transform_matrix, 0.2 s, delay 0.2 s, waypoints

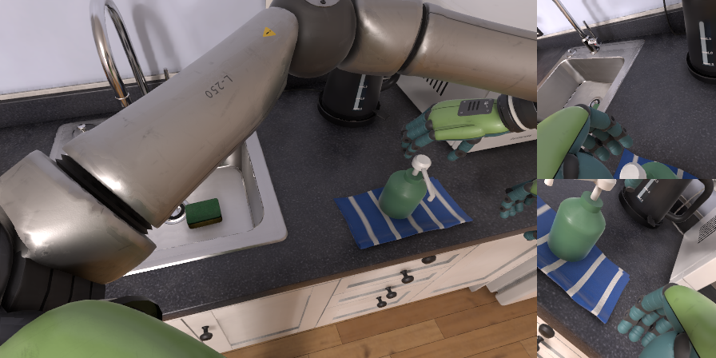R 607 -169 965, -1 0 -100, 56 83 -1, 34, tips 15 22 124, 21 72 125, 4 71 125, -12 71 121, -28 74 109. L 588 24 1061, 13 2 -99, 13 -99 0, 54, tips 15 -13 125, 21 -81 126, 4 -81 125, -13 -82 121, -28 -84 109. Camera 111 44 1445, 50 36 -78, 59 -81 0
right matrix: -0.825 0.565 -0.008 0.607 0.565 0.825 -0.005 -0.169 0.004 -0.008 -1.000 0.965; gripper: 0.034; thumb: 0.015 0.022 0.124; index: 0.021 0.072 0.125; middle: 0.004 0.071 0.125; ring: -0.012 0.071 0.121; little: -0.028 0.074 0.109
left matrix: 0.983 0.131 0.126 0.588 0.129 -0.991 0.022 0.024 0.128 -0.005 -0.992 1.061; gripper: 0.054; thumb: 0.015 -0.013 0.125; index: 0.021 -0.081 0.126; middle: 0.004 -0.081 0.125; ring: -0.013 -0.082 0.121; little: -0.028 -0.084 0.109

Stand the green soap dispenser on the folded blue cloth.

right matrix: -0.829 0.559 0.001 0.607 0.559 0.829 -0.006 -0.169 -0.004 -0.004 -1.000 0.965; gripper: 0.036; index: 0.021 0.071 0.125; middle: 0.004 0.072 0.125; ring: -0.012 0.072 0.121; little: -0.028 0.074 0.110
left matrix: 0.983 0.131 0.125 0.567 0.129 -0.991 0.023 -0.007 0.126 -0.006 -0.992 1.128; thumb: 0.015 -0.013 0.124; little: -0.027 -0.083 0.109
